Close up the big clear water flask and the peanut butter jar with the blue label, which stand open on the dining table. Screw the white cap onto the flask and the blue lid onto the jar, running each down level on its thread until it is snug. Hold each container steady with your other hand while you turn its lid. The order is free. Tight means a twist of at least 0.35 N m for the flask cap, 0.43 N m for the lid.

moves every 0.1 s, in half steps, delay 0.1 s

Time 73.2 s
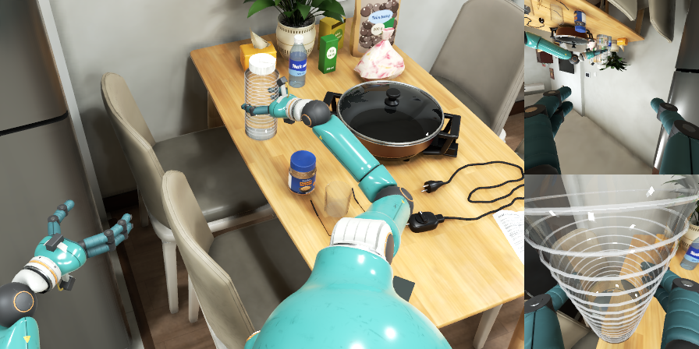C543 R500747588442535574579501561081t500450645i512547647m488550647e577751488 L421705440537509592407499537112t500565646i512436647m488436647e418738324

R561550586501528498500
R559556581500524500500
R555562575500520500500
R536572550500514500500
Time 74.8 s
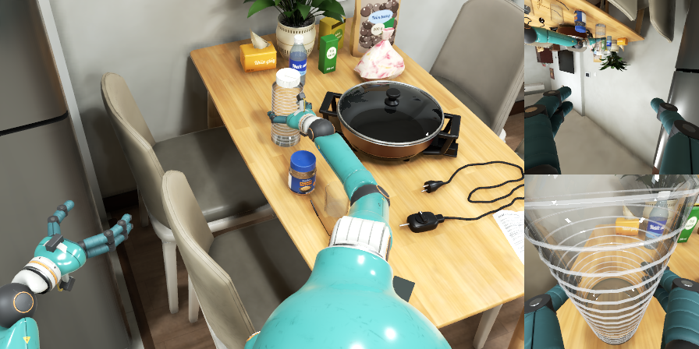C543 R518775613462534586592500540081t500450645i512547647m488550647e564753492 L421705440537509592407499537112t500565646i512436647m488436647e418739324

hold
hold
hold
R503506497t500514500i500488500m500488500
R503504497t500500499i500500501m500500501
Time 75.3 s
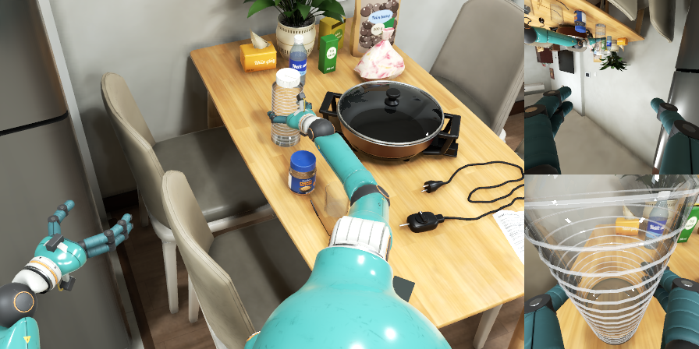C543 R518775613462534586592500540081t500450645i512547647m488550647e564753492 L421705440537509592407499537112t500565646i512436647m488436647e418739324

R503502497t500499500i500502500m500501500
R503500499t500498500i500503500m500503500 L500500500
R503498499t500497501i500504500m500504500
Rt500493501i500509500m500508500
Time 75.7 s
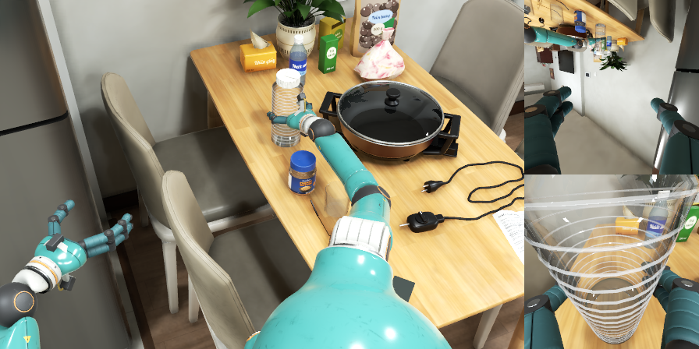C543 R518776612462535586592500540087t500447645i512549647m488552647e565753492 L421705440537509592407499537112t500565646i512436647m488436647e418739324

R501498498t500488501i500515500m500514500
R501496496t500487500m500510500e498508495
R504490489t500492499m500506499
R508484479
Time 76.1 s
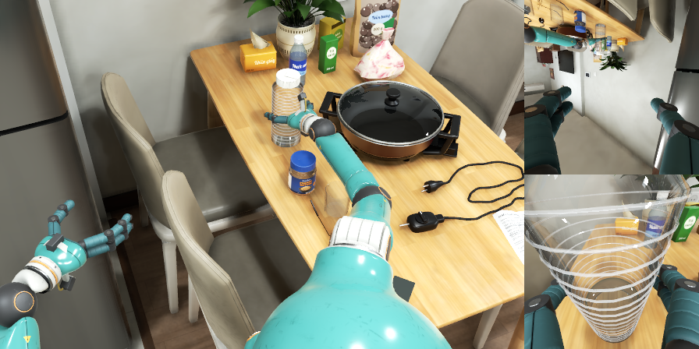C543 R519775612462535586592500540114t500433646i512564647m488565647e565755491 L421705440537509592407499537112t500565646i512436647m488436647e418738324

R516472463t500501500
R522458448
R526444439
R526434437
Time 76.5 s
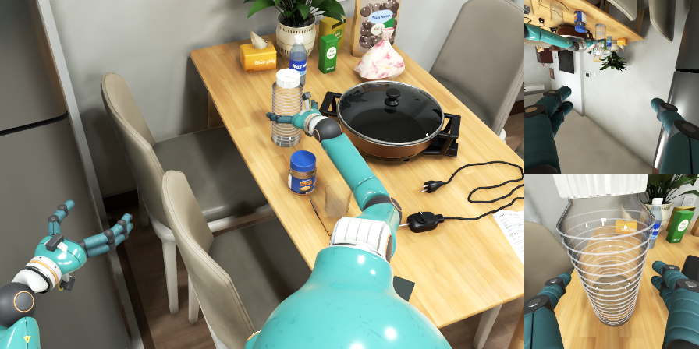C543 R523767602462535586592500540115t500433646i512565647m488565647e575758484 L421705440537509592407499537112t500565646i512436647m488436647e418738324

R525428441
R523424447e542494480
R518428453e533490487
R514438463e526486493
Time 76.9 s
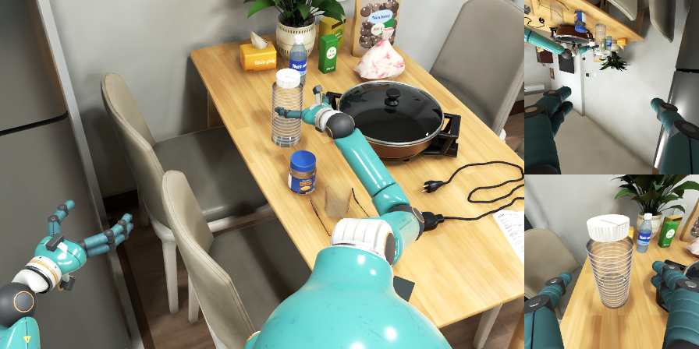C543 R529751590463534586592500540115t500433646i512565647m488565646e585757479 L421705440537509592407499537112t500565646i512436647m488436647e418739324

R508464479e516488498
R503490493e504496500
R500500500
R499500502
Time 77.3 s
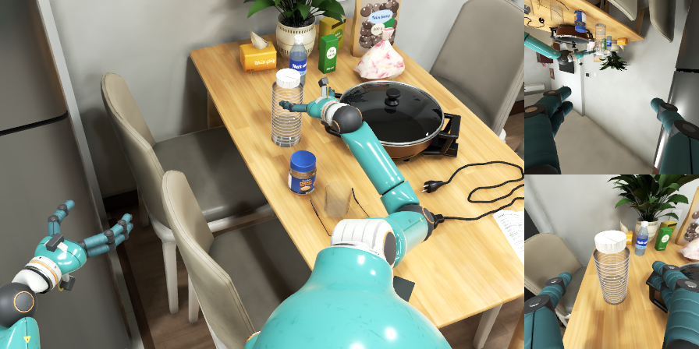C543 R530744586463535586592500540115t500433646i512565647m488565646e587756478 L421705440537509592407499537112t500565646i512436647m488436647e418738324

hold
hold
hold
hold
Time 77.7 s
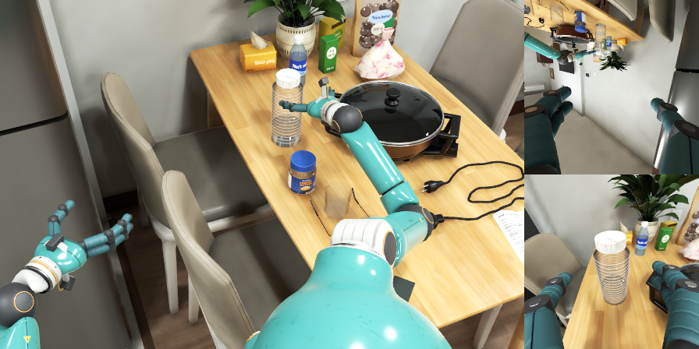C543 R530744586462535586592500540115t500433646i512565647m488565646e587756478 L421705440537509592407499537112t500565646i512436647m488436647e418739324

hold
hold
hold
hold
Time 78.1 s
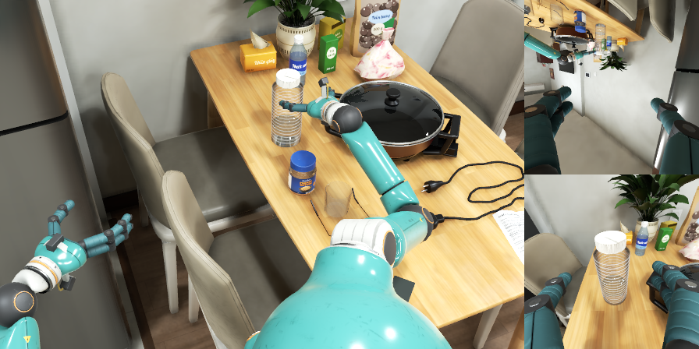C543 R530744586462534586592500540115t500433646i512565647m488565646e587756478 L421705440537509592407499537112t500565646i512436647m488436647e418739324

done
